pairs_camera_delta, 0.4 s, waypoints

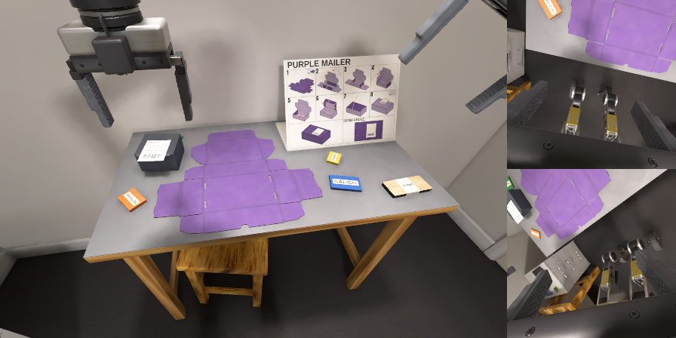R 250 -118 296, -44 60 67, 86 49 13, 110. L -162 -84 350, 0 73 69, 99 -10 11, 110. Base. Camera 1299, 0 -73 -69

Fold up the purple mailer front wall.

R: position x=-6 y=-23 z=+38 rotation rx=-9.3 ry=-3.1 rz=+40.5 | L: position x=+0 y=+0 z=+0 | base forward=+0 left=+0 turn_left=+0.0
